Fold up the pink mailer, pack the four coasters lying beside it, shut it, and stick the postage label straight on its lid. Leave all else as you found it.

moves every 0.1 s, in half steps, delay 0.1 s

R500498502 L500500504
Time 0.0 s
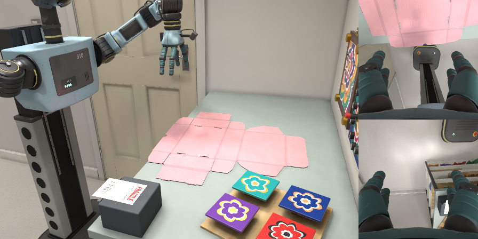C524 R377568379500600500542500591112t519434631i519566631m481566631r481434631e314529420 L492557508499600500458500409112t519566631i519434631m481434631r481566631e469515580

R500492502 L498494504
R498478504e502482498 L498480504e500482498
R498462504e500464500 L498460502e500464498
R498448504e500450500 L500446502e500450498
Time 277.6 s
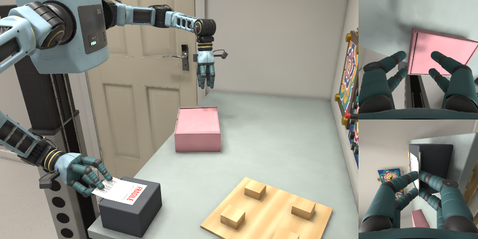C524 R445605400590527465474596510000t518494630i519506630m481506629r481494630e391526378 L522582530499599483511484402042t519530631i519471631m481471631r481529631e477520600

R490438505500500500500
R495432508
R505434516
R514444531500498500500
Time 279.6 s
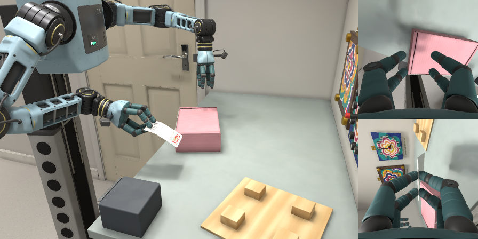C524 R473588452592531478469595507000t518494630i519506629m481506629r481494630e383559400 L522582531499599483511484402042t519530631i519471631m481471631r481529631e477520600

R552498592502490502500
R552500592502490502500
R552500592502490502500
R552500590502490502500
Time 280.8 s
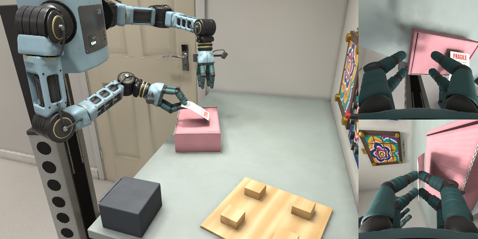C524 R499588497594534491466594503000t518494630i519506629m481506629r481494630e404580440 L522582531499599483511484402042t519530631i519471631m481471631r481529631e477520600

hold
hold
R498498500500498500500
hold
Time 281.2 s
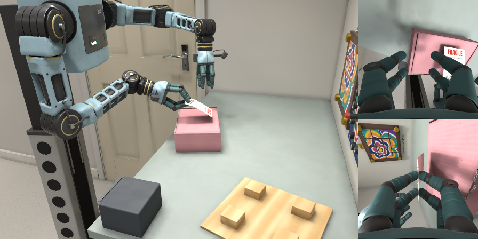C524 R502588501594534493466594503000t518494630i519506629m481506629r481494630e406580444 L522582531499599483511483402042t519530631i519471631m481471631r481529631e477520600

hold
Ri500489495m500491496r500512494
R498506498 L498506476502504498500
R500520498 L494516437508510499500
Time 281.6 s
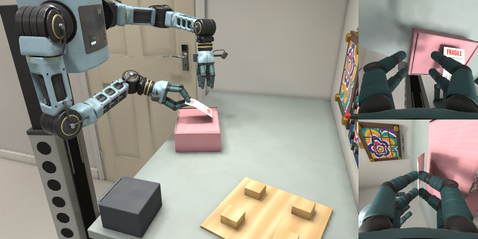C524 R502588502594534493466594502000t518494630i519506629m481506629r481494630e406580444 L522582531499599483511483402042t519530631i519471631m481471631r481529631e477520600

R500530496 L493528401516516497500
R500536496 L490534379520520497500e556508384
R496534498502500504500 L491536377520520495500
R492532499501500508500 L490538383518518495500
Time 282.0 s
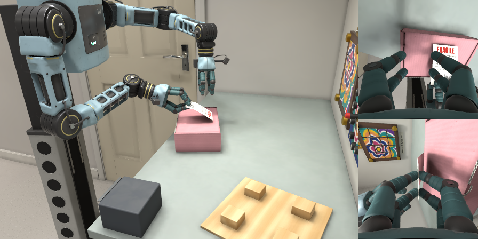C524 R502592502594534493466594502000t518494630i519506630m481506629r481494629e406580443 L521586518498600490503490401042t519530631i519471631m481471631r481529631e483521588

R490526501501500512500 L490542407514516495500
R490524501501500516500 L492552439
R494520502501500516500 L494554470
L497552488500502498500
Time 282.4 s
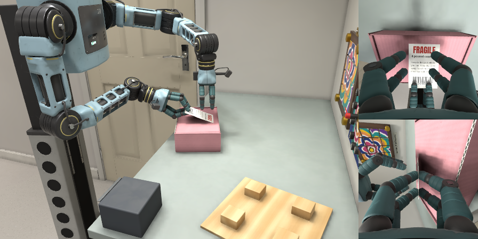C524 R501597502592540493461592503000t518494630i519506630m481506629r481494629e406580444 L520593502499600500494500400042t519530631i519471631m481471631r481529631e488524570

L498544498
L498536500
L498528500
L498520500
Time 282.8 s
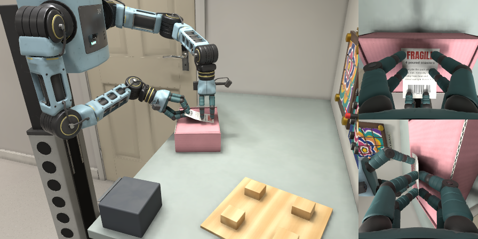C524 R501599502590544493456590503000t518494630i519506630m481506629r481494629e406580444 L520602501500600500493500400042t519530631i519471631m481471631r481529631e488527567

L498514500
hold
Lm500499500
Lr500501501
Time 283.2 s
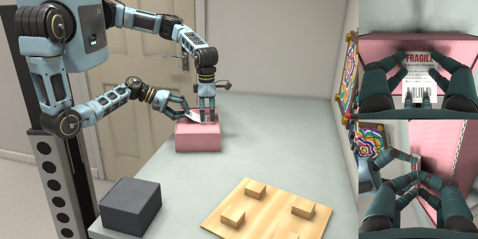C524 R501599502589544493456590503000t518495630i519506630m481506629r481494630e406580444 L520603500500600500493500400042t519530631i519471631m481471631r481528631e488528566

Lm500500501
hold
hold
Rt500504498i500494498m500495498r500506497
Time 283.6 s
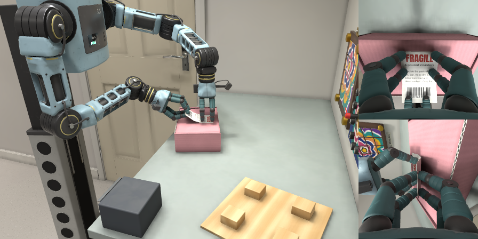C524 R501599502589544493456590503000t518495630i519506630m481506629r481494630e406580444 L520603500500600500493500400042t519530631i519471631m481471631r481528631e488528566

R496496498t500501500i500499500m500499500r500500499
Rt500498500i500502500m500502500r500498500 Lr500502501
Rt500497500i500503500m500503500r500497500
R496496500i500502499
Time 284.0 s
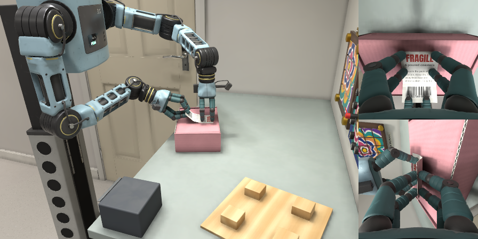C524 R501599502590544493456590503000t518493630i519508631m481508630r481493629e406580444 L520603500500600500493500400042t519530631i519471631m481471631r481528631e488528566

L498508500m500499501
Rm500498498 Lr500502501
Rm500496498
Rt500496500i500503500m500500498r500496500
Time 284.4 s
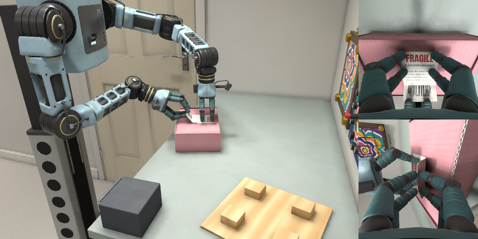C524 R501599502590544493456590503003t518491630i519510630m481513631r481491630e406580444 L520604500500600500493500400042t519530631i519471631m481471631r481528631e488528566

R498498500t500495501i500504501m500501499r500495501
Rt500495501i500504501m500502499
Rr500497501 Lt500499500
Rt500496500i500504501m500502499r500496501 Lr500503501
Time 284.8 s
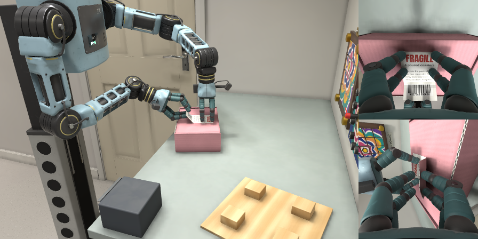C524 R501599502590544493456590503011t518487631i519513630m481516631r481487630e406580444 L520604500500600500493500400042t519530631i519471631m481471631r481528631e488528566

R498498500m500502499 L498508500500500500500
hold
R498498500m500501500
Rt500497500i500503500m500501500r500497500
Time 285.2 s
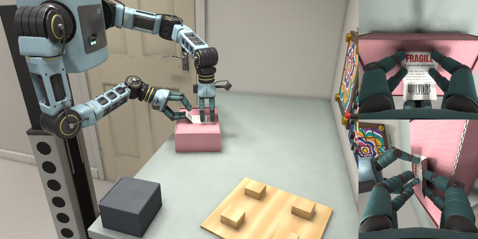C524 R501598502590544493456590503018t518483631i519517631m481519630r481484631e406580444 L520604500500600500493500400042t519529631i519471631m481471631r481528632e488528566

Rm500501501r500497500 L498508502r500503500
R500498500t500496500i500505500m500503501r500495500
Li500501501
hold
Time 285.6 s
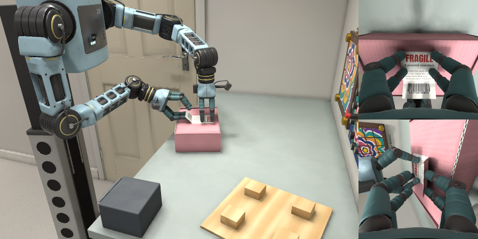C524 R500598502590544493456590503024t518480631i519520631m481520631r481481631e406580444 L520604500500600500493500400042t519529631i519470631m481471632r481529631e488528566

Ri500501500 Li500502501
R494498500 Lt499499501m500500499
R484498501 Li500502500
R474498500 Lr500500499
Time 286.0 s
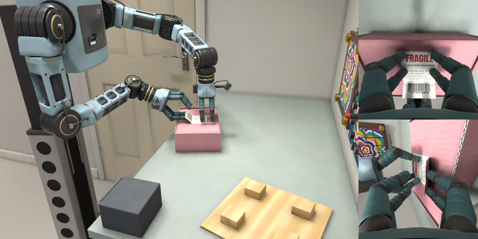C524 R500598502590544493456590503028t518478631i519522631m481522631r481478631e406580444 L520604500501600500493500400042t519529631i519471631m481471632r481531631e488528566

R468500502 Lr500498500
R466500502 Lt500499500
R464500503
R460496503 Lr500499500
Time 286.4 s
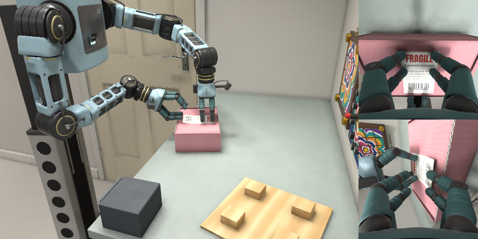C524 R496598502590544493456590503028t518478631i519522631m481522631r481478631e403580443 L520604500501600500493500400042t518529631i519471631m481471631r481530631e488528567

R450492503500500498500
R440488504500500496500
R432484503500500494500
R442484504
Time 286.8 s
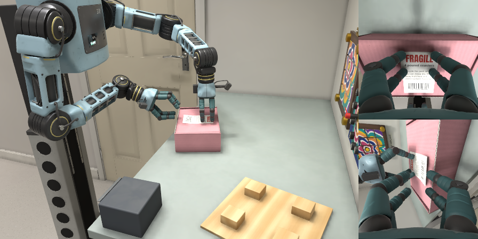C524 R488597503590543493457590503028t518478631i519522631m481522631r481478631e398579441 L520604500501600500493500400042t518529631i519471631m481471631r481529631e488528567

R464490503498500496500
Lt501499500
hold
hold
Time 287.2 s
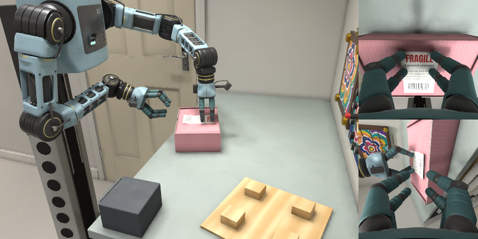C524 R480595503591541493459591503028t518478631i519522631m481522631r481478631e394578440 L520604500501600500493500400042t518529631i519471631m481471631r481529631e488528566

Li500502500
hold
hold
hold
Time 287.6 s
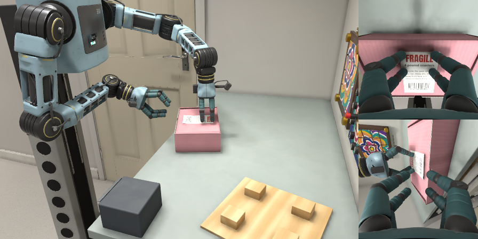C524 R480595503591541493459591503028t518478631i519522631m481522631r481478631e394578440 L520604500501600500493500400041t519529631i519471631m481471631r481529631e488528566

hold
hold
L498496502
L494482502
L478478502t499500500i500502500
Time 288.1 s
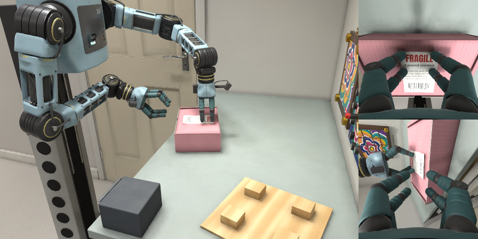C524 R480595503591541493459591503028t518478631i519522631m481522631r481478631e394578440 L520604500501600500493500400041t519529631i519471631m481471631r481529631e488528566

L458478503i500499500
L438486504
L429494505
L433504505
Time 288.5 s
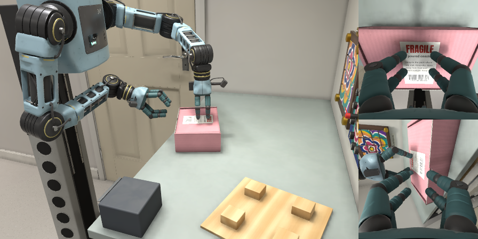C524 R481595503591541493459591503028t518478631i519522631m481522631r481478631e394578440 L515601501501600500493500400040t518529631i519472631m481471631r481529631e488527570

L444510504
L462518501
L480522501
L492522499
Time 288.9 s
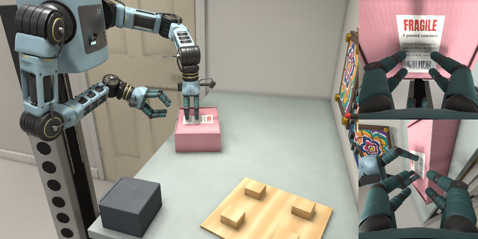C524 R481595503591541493459591503028t518478631i519522631m481522631r481478631e394578440 L505602501501600500493500400041t518529631i519471631m481471631r481529631e487528573

L496516500
hold
Lt501501500
hold
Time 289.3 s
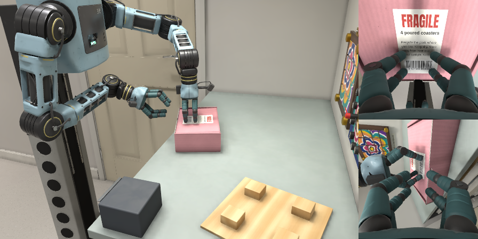C524 R480595503591541493459591503028t518478631i519522631m481522631r481478631e394578440 L505604501501600500493500400041t518528631i519471631m481471631r481529631e487529573

hold
R502492474500486500500t500498500i500501500m500502500r500498500 L498488500
R504482448500472500500t500497500i500503500m500503500r500497500 L500470502
R503474426500460500500m500503500 L499452508498496500500
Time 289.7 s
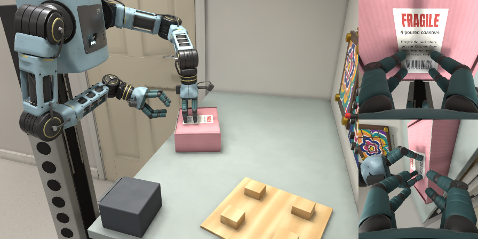C524 R481595503591541495459591502028t518478631i519522631m481522631r481478631e394578439 L504604502501600500493500400041t519529631i519471631m481471631r481529631e487529573

R502468420502456500500t500497500i500504500m500504500r500497500 L499442518496494500500
R502466420502454498500 L501438548490486499500
R501466422500454498500t500497500i500503500m500503500r500497500 L503436576486480499500
R503468424500456498500 L503438598482476499500
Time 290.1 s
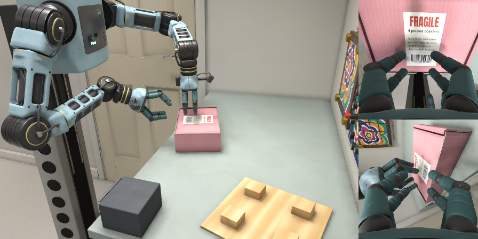C524 R481590490589541517459591493036t518474631i519526631m481526631r481474631e395572415 L505595504501600498496498400042t519529631i519471631m481471631r481529631e486525578

R505468424500456500500t500497500i500503500m500503500r500496500 L504438609480474499500
R505468424500456500500r500497500 L504438611480472499500
R503468422500456500500t500497500i500503500m500503500r500496500 L504436611480472499500
R503468422500456498500 L504436609480472499500
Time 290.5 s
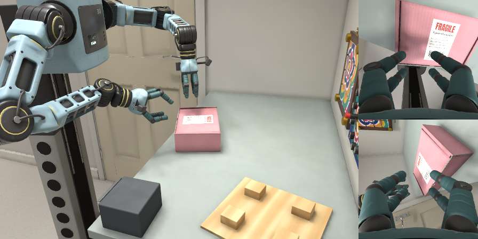C524 R482585478582541540463591483042t518471631i519529631m481529631r481471631e400554390 L506585521503599487511486402042t519529631i519471631m481471631r481529631e477521599

R503470426500458498500m500502500 L503440604480474499500
R502480448498470500500 L501458574486480501500
L501478540
L501492514
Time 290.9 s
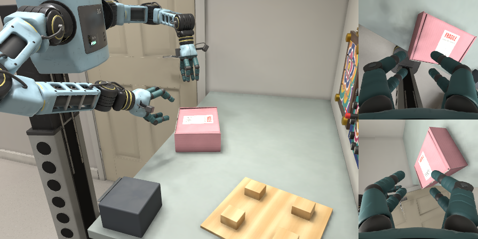C524 R483580466571541558468591475045t518469631i519530631m481531631r481469631e403529377 L507575537507597476525475406042t519529631i519471631m481471631r481529631e462517615

R500500496500498500500
L498500500500500500500
hold
hold
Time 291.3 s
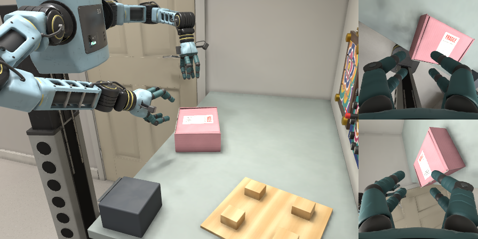C524 R483580465569541560469591473045t518469631i519530631m481531631r481469631e403527376 L507574539507597476527475407042t519529631i519471631m481471631r481529631e461516616

hold
hold
hold
hold
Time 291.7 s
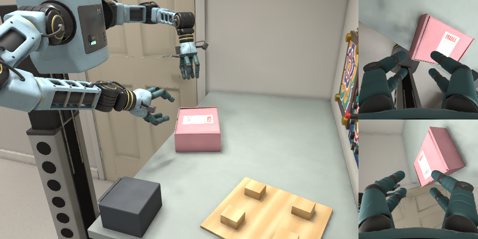C524 R483580465569541560469591473045t518469631i519530631m481531631r481469631e403527376 L507575539507597475527474407042t519529631i519471631m481471631r481529631e461516616

hold
hold
hold
hold
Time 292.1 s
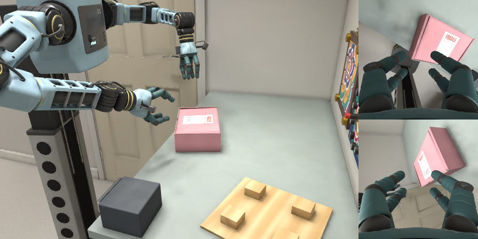C524 R483580465569541560469591473045t518469631i519530631m481531631r481469631e403527376 L507575539507597475527474407042t519529631i519471631m481471631r481529631e461516616

hold
hold
hold
hold
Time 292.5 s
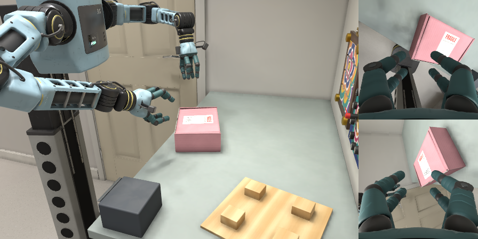C524 R483580465569541560469591473045t518469631i519530631m481531631r481469631e403527376 L507575539507597475527474407042t519529631i519471631m481471631r481529631e461516616

done
